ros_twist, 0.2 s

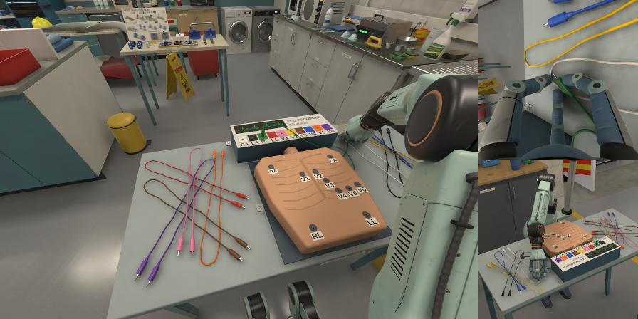R 554 -388 17, 51 -27 -82, -72 39 -57, 20, tips 0 -20 147, 16 7 146, -16 7 146. Base. Head -13 46. Camera 79 192 484, 68 -16 -72, -22 -97 0

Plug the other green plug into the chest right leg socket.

twist: {linear: {x: 0.000, y: 0.000, z: 0.000}, angular: {x: 0.00, y: 0.00, z: 0.00}}
gripper: {position: 0.010}
thumb: {thumb_x: 0.000, thumb_y: 0.000, thumb_z: 0.000}
index: {index_x: -0.015, index_y: -0.005, index_z: -0.010}
middle: {middle_x: 0.015, middle_y: -0.005, middle_z: -0.010}
cmd_vel: {linear: {x: 0.000, y: 0.000}, angular: {z: 0.00}}
head: {pan: 0.00, tilt: 0.00}
